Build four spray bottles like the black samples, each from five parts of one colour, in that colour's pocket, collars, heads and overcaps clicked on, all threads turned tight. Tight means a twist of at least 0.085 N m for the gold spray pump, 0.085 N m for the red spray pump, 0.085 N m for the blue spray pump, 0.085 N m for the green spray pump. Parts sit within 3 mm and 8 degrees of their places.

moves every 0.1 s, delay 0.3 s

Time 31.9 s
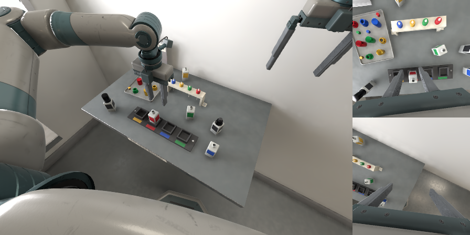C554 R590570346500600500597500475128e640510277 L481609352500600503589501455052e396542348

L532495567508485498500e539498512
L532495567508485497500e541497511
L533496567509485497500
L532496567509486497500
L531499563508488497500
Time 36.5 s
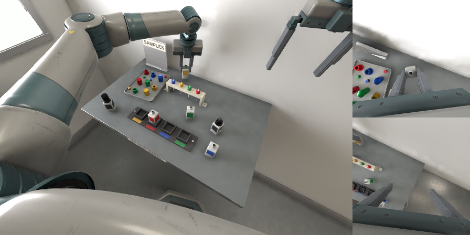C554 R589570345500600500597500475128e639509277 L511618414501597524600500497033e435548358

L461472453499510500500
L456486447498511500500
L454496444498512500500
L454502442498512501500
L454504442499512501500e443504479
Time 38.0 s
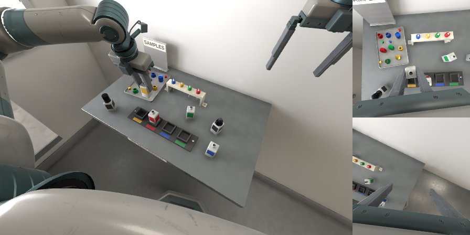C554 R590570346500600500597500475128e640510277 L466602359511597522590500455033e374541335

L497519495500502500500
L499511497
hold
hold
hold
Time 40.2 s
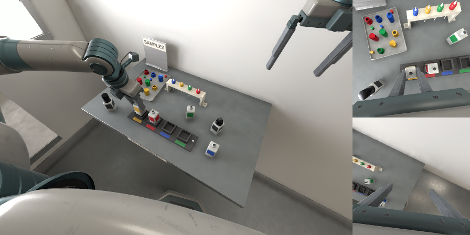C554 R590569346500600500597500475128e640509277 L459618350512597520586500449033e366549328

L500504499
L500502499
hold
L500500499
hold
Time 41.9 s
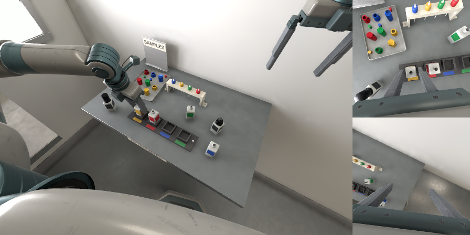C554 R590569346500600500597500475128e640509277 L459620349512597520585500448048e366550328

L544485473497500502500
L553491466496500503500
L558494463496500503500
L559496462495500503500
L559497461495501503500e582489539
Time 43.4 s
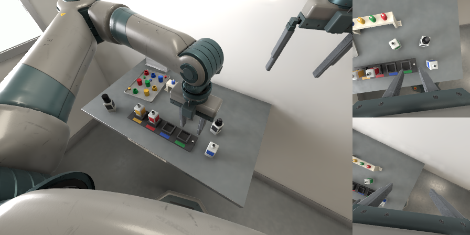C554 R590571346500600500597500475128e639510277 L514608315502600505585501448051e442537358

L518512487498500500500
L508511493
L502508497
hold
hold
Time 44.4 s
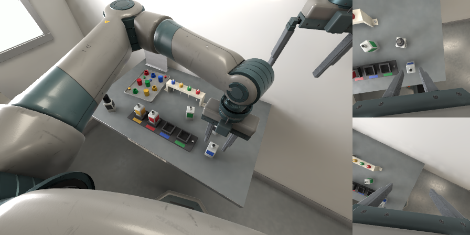C554 R589571346500600500597500475128e639510277 L532613303500600500585500447051e466541355

hold
hold
L498500500
hold
hold
L499499499
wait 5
L499504499
L499509499
L499518499
L499524499
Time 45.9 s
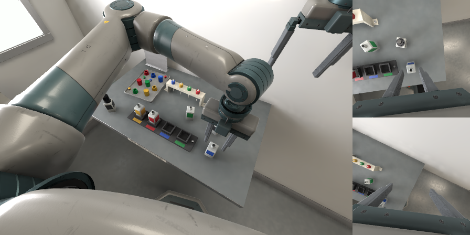C554 R589571346500600500597500475128e639510277 L532613303500600500585500447051e465541355

L499526499
L499523499e499514501
L499516499
L499510500
L499504500
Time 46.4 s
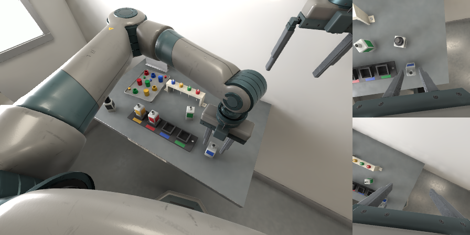C554 R589571346500600500597500475128e639510277 L532620303499600500585501447051e466546356

hold
hold
L498500499500500499460
L498500499500500499460
L499499499500500500460
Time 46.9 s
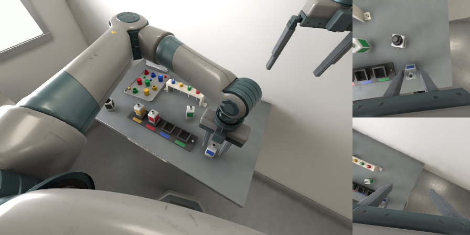C554 R589570346500600500597500475128e639509277 L532624303500600500585500447051e466548356

L499499499500500500490
L499498499500500500490
L499494499500500500490
L498487500
L492479504
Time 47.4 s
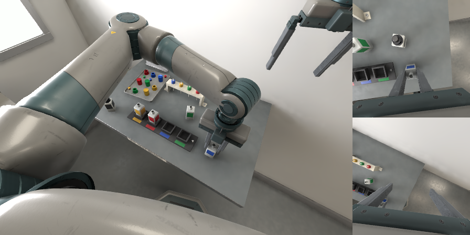C554 R589570346500600500597500475128e639509277 L532624303500600500585500447033e466548356

L484474509
L470474518
L457477526500499500500
L448483532
L443488535
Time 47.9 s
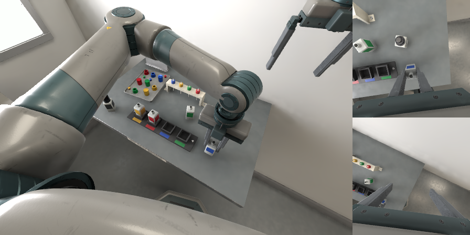C554 R589570346500600500597500475128e639509277 L530619305500600500585500447033e463545356

L442492536
L442494536
L445497533500499501500
L450500530
L461505523
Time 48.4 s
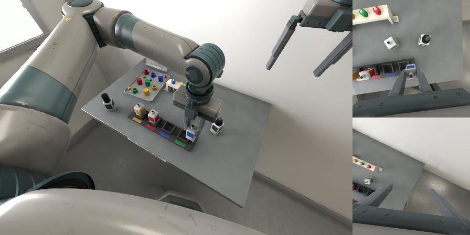C554 R589570346500600500597500475128e639509277 L511612317501600500585499448033e436541358

L472508517
L485509509501500500500
L493508504
L498506500
hold
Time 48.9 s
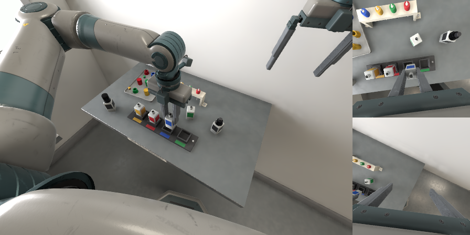C554 R590570346500600500597500475128e640509277 L492613329500600499586500448033e411543354

hold
hold
hold
hold
hold
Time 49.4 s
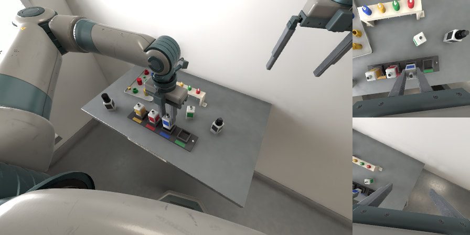C554 R590570346500600500597500475128e640509277 L491615330500600500586500448033e409545353

L501499499
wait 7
L499501499
L499503499
L499506499
L499507499
L499508499
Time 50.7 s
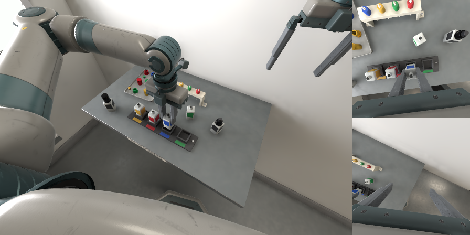C554 R590570346500600500597500475128e640509277 L491615330500600500586500449033e410545354

L499509499
L499510499e501505500
L499510499
L500509500
L500507499
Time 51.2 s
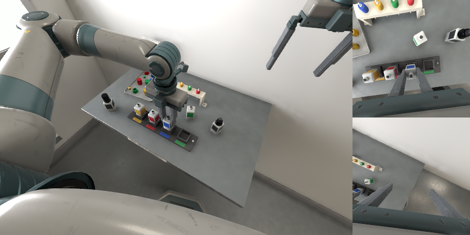C554 R590570346500600500597500475128e640509277 L491619330500600500586500448033e409547354

L500504499
L500502499
hold
hold
hold
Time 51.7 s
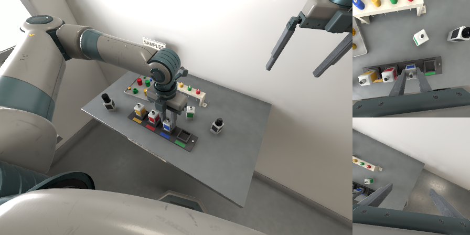C554 R590570346500600500597500475128e640510277 L491623330500600500586500449033e410549354

L499500499500500500516
hold
hold
hold
L500498499
L500493499
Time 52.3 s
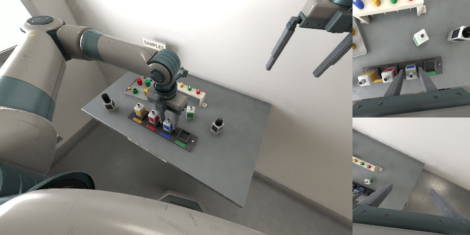C554 R590570346500600500597500475128e640510277 L491623330500600500586500448049e410549354

L500486499
L500475500
L501467501500499500503
L509467506500495500500
L520472513500491500500
L534479523500485500500
L545485531500480500500
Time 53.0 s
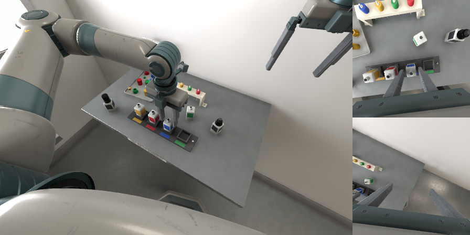C554 R590570346500600500597500475128e640510277 L491617330500600500586500449052e409545354

L549491534500478500500
L546497532500479500500e542496507
L535504524501484500500
L523510516501489500500
L512512508501493499500
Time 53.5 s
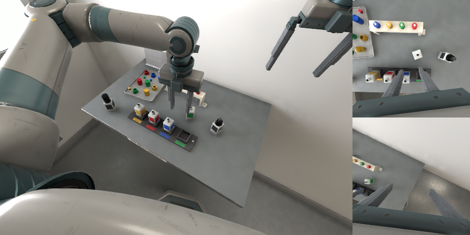C554 R590570346500600500597500475128e640510277 L504608340500600500594500467052e421540356

L505511504
hold
L499503500
hold
hold
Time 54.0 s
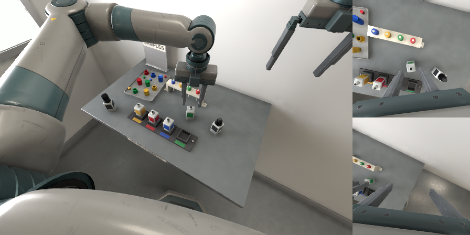C554 R589570346500600500597500475128e639510277 L514611347500600500599500483052e430541358

hold
L499503499
L499509499
L499518499
L499525499
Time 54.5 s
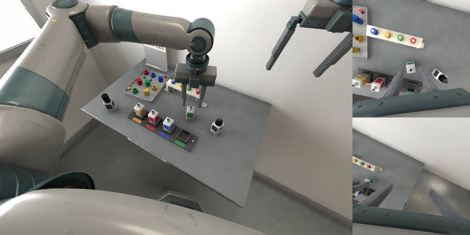C554 R590570346500600500597500475128e640510277 L514612347500600500599500484052e430541358

L499526499
L499523499
L499516499
L499511499
hold
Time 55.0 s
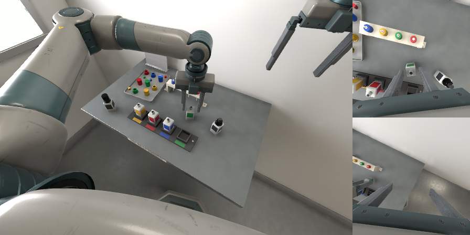C554 R590570346500600500597500475128e640510277 L514620347500600500599500484052e430546358

L499502499500500500460
L499500499500500500460
L499499499500500500462
hold
hold
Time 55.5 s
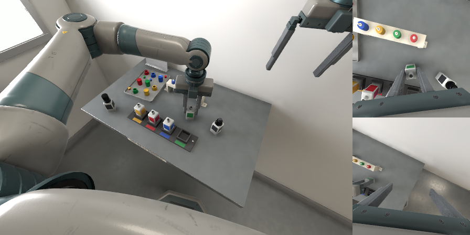C554 R590570346500600500597500475128e640510277 L514624347500600500599500484033e430549358

L499494499
L499487498
L496480490500504500500
L493476478500509500500
L489475462500516500500
L486477450500521500500e498483499
L484481445500522500500
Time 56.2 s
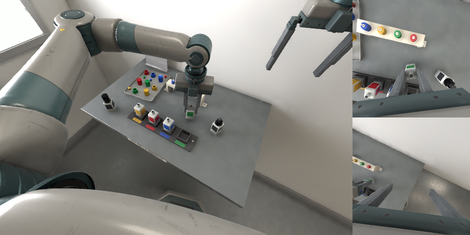C554 R590570345500600500597500475128e639510277 L514620345500600500598500482033e430547358

L484487447500521501500
L487496457499516501500
L491503470499511501500
L495508483499506500500
L497508491
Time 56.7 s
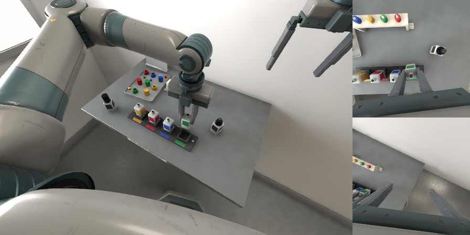C554 R590570346500600500597500475128e640510277 L508613326500600501590500456033e429541358

L498505496
L499502498500501500500
hold
hold
hold
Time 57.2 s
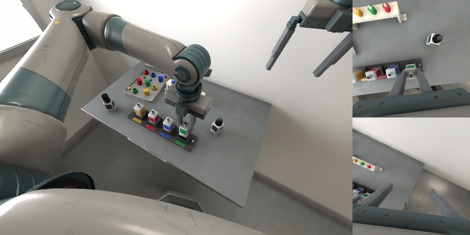C554 R590570346500600500597500475128e640510277 L507615321500600500586500449033e431543358

L499501499
L499503499
L499506498500501500500
L499508498
L499509499
L499509499
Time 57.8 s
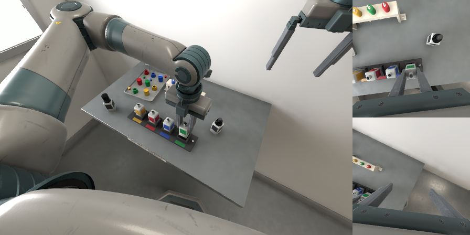C554 R590570346500600500597500475128e639510277 L507616321500600500586500448033e431543358

L499509499
L499510499
L499509499
L499507499
L499504499
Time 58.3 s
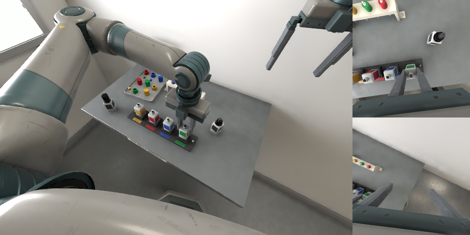C554 R590570346500600500597500475128e639510277 L507619320500600500585500448033e431546358

L499502499
hold
hold
hold
L499500500500500500516
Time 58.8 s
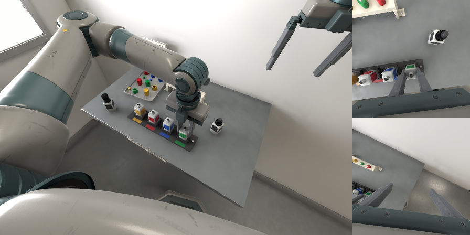C554 R590570346500600500597500475128e639510277 L507622320500600500585500448033e431548358

hold
hold
hold
L500496499
L500490499
L500481499
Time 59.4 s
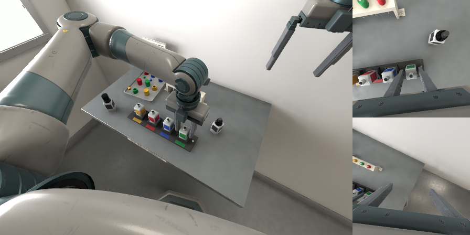C554 R590570346500600500597500475128e640510277 L506623320500600500585500448049e431548358

L499471499
L499467505500498500500
L498470517500494500500
L498477533500489500494
L497484549500483500500
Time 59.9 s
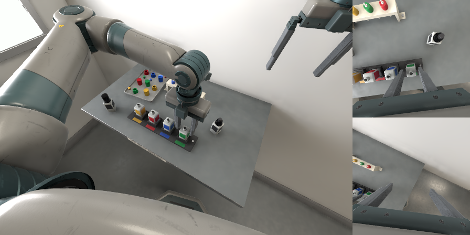C554 R590570346500600500597500475128e639510277 L507617320500600500585500448049e431545358

L497488559500479500493
L497491565500475500500e480497497
L497492567500473500497e485495497
L496493568501472500500
L497494569501472500500
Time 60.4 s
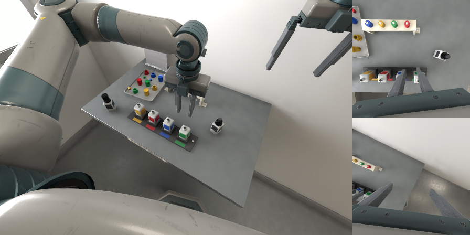C554 R590570346500600500597500475128e640510277 L506608337500600500594500466036e425539357

L497495569502473500500
L497497566501475500500
L497499561501478500500
L497503550501482500500
L498508536502487500500
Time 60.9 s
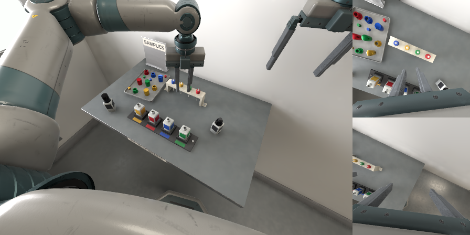C554 R590570346500600500597500475128e640509277 L505606365500600499600500504033e421538356

L499511522502492500500
L499511510
L499508503501498500500
hold
hold
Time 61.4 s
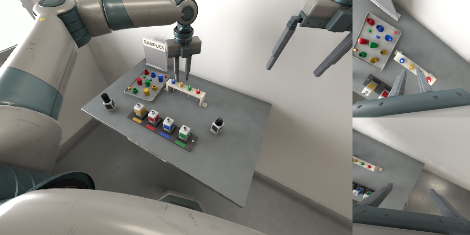C554 R590570345500600500597500475128e640509277 L505608382500600499597500525033e423540356

L500500499
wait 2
L499502499
L499505500
L499510500e500504500
L499514500
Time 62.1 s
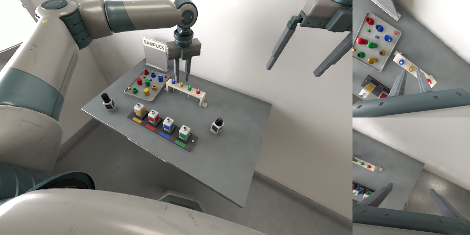C554 R590570345500600500597500475128e640509277 L505610383500600500597500526033e424542357

L499515499
L499513499
L499509499
L499506499
hold
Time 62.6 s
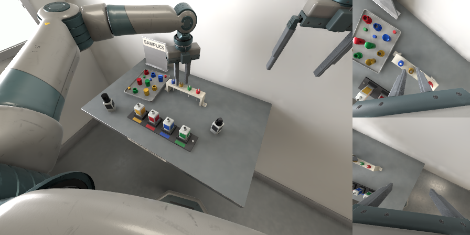C554 R590570345500600500597500475128e640509277 L505615383500600500597500526033e424543357

L500501499500500499467
hold
hold
L499499499
L499498499
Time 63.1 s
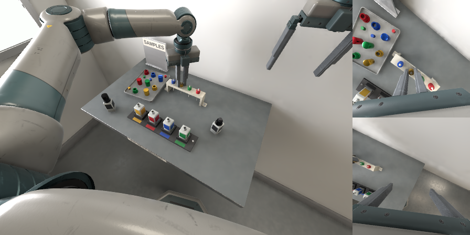C554 R590570345500600500597500475128e639509277 L505617383500600500597500526019e424545357

L499493499
L499486499500499500500
L499472499500495500500
L499462498500491500500
L496458497500489500500
L492461493500488500500
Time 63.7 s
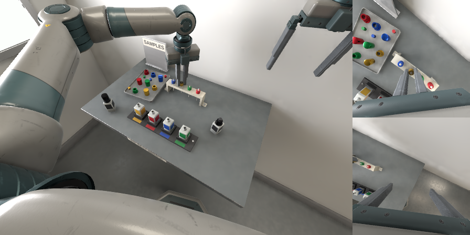C554 R590570345500600500597500475128e640509277 L505615383501600500596500526019e423544357

L480469485500485501500e481481494
L468476476500482501500e468484491
L455483468500479500500e456487487
L448487462499476500500
L444490460499475500500
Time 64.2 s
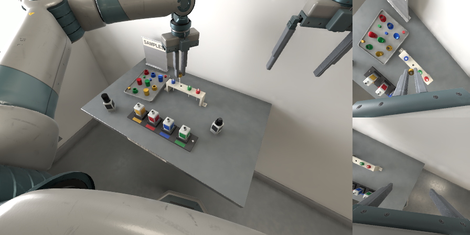C554 R589570345500600500597500475128e639510277 L501600380500600500591500542019e421537356

L444491459499474500500
L444492458499474500500
L445493458499475500500
L447496461499478500500
L452499464499481501500
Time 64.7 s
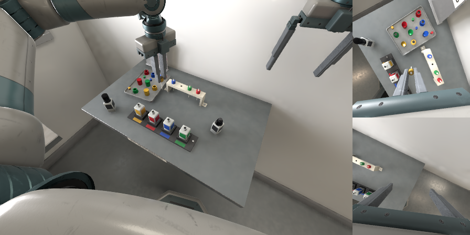C554 R590570346500600500597500475128e640510277 L481596366501600501571499570019e400532348

L462503472499486501500
L474507480499490501500
L485509488
L493509494499497500500e494504496
L498506497e499501499
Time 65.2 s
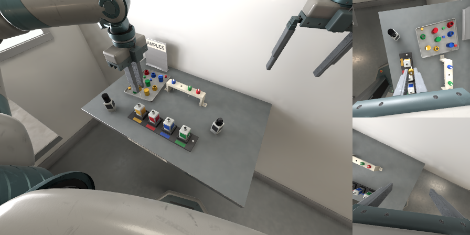C554 R590570346500600500597500475128e640510277 L461595352500600501549499587019e379533337

hold
hold
hold
hold
L499500499
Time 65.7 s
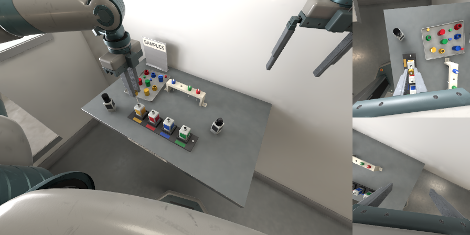C554 R590570346500600500597500475128e640510277 L459598350500600500546500589019e375534334

L499502499
L498504498
L499507498
L499511498500497500500
L500516499500493500500
L500522499500488500500
L500525499500485500500
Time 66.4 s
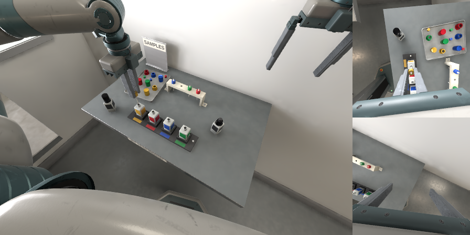C554 R590570346500600500597500475128e640510277 L458600350500600500546500589019e375535334

L501525499501485500500
L500523498501487500500
L500518499501491500500
L500514498
L500510499
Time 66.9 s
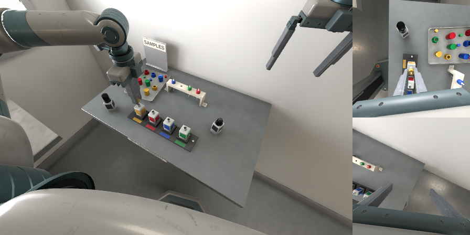C554 R590570346500600500597500475128e640510277 L458609350500600500530500595019e375539335

L500508499500503500500
L500505499500516500500
L500502499500533500500e501500501
L500501499500552500500
L500501499500565500500
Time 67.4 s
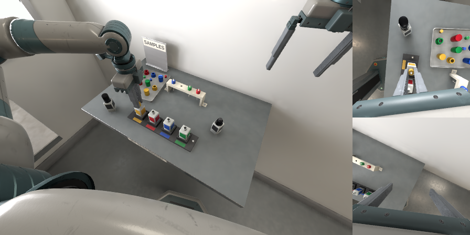C554 R590570346500600500597500475128e640510277 L458614349500600500526500597019e375542335

L500501499500572500500
L500501499500575500500e501502501
L500501499500576500500
L500501499500576500500
L500501499500576500500e501501501
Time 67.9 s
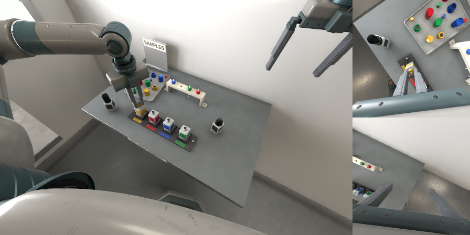C554 R590570346500600500597500475128e640510277 L458615350500600500586500551019e375543335

L500501499500576500500
L500501499500576500500
L500501499501577500500
L500501499501577500500e502501501
L500500499500577500500
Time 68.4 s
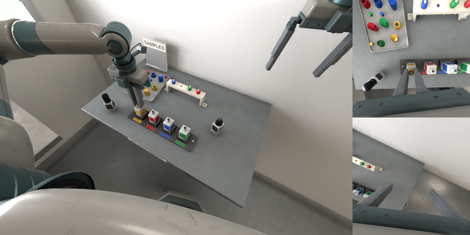C554 R590570346500600500597500475128e640510277 L458615350500600500586500450019e375543335

L500500499500576500500
L500500499500576500500
L500500499501576500500e502500501
L500500499501576500500
L500500499501576500500
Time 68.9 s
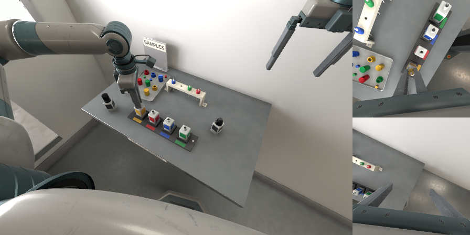C554 R590570346500600500597500475128e640510277 L459615350500600500497500400019e375544335

L500500499500576500500
L500500499500575500500e501503501
L500500499500575500500
L500500499500575500500
L500500499500576500500e501500501
